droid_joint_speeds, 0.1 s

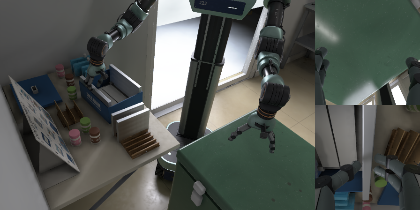R joints 11 35 83 24 -97 22, 456 -502 1011, -5 -17 -98, 89 -46 3, 21, tips 0 -19 145, 12 19 146, -12 19 146. L joints 51 0 47 0 -97 90, 657 237 1087, 0 0 -100, 0 -100 0, 126, tips 0 75 145, 12 -74 147, -12 -74 147. Torso joints 942. Base. Camera 1374 19 1806, -73 -16 -66, -27 96 7

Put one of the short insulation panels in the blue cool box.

[0.14, -0.61, 0.31, -0.77, -0.23, -1.03, 0.81, 0.000, 0.000, 0.000, 0.000, 0.000, 0.000, 0.000, 0.000, 0.000, 0.01, 0.00, -0.03, 0.00, 0.01, 0.00, 0.00, 0.000, 0.000, 0.000, 0.000, 0.000, 0.000, 0.000, 0.000, 0.000, 0.000, 0.000, 0.000, 0.00]
